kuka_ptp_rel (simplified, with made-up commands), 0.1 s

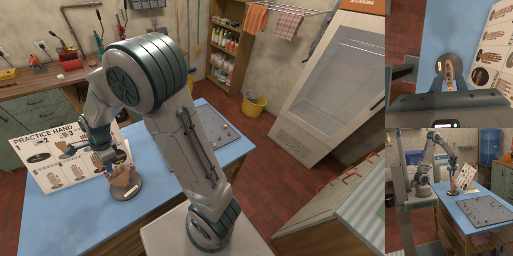R joints -18 20 12 117 14 41 -88, 428 252 218, -5 23 -97, 96 27 1, 28. Torso joints 606. Base. Camera -8 110 776, 58 -35 -74, -51 -86 0

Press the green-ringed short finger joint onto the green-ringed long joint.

PTP_REL {A1 0.86, A2 -0.94, A3 -1.38, A4 -1.22, A5 -1.02, A6 2.09, A7 1.65}
